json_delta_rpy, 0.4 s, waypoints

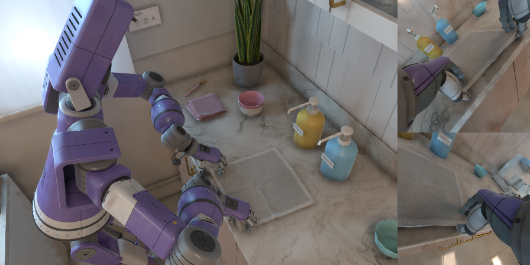R 385 -277 17, 8 -4 -100, 84 -54 9, 29, tips 15 25 124, 21 69 125, 4 69 125, -12 70 122. L 390 -56 17, 8 -3 -100, -92 38 -9, 28, tips 15 -25 124, 21 -69 125, 4 -69 125, -12 -69 121. Camera 132 -775 983, 21 68 -70, 92 -38 -9

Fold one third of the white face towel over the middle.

{"right": {"position": {"x": -0.7, "y": -0.9, "z": -3.0}, "rotation": {"roll": -0.4, "pitch": 0.3, "yaw": 0.0}, "grip": 0.27, "thumb": {"thumb_x": -0.7, "thumb_y": 2.2, "thumb_z": -0.1}, "index": {"index_x": 0.0, "index_y": -2.5, "index_z": 0.0}, "middle": {"middle_x": 0.0, "middle_y": -2.5, "middle_z": -0.1}, "ring": {"ring_x": 0.0, "ring_y": -4.0, "ring_z": 0.0}}, "left": {"position": {"x": 0.3, "y": 0.0, "z": -1.5}, "rotation": {"roll": 0.1, "pitch": 0.2, "yaw": 0.1}, "grip": 0.27, "thumb": {"thumb_x": -0.1, "thumb_y": -2.0, "thumb_z": 0.5}, "index": {"index_x": 0.0, "index_y": 3.0, "index_z": 0.0}, "middle": {"middle_x": 0.0, "middle_y": 3.0, "middle_z": 0.0}, "ring": {"ring_x": 0.0, "ring_y": 2.5, "ring_z": 0.0}}}
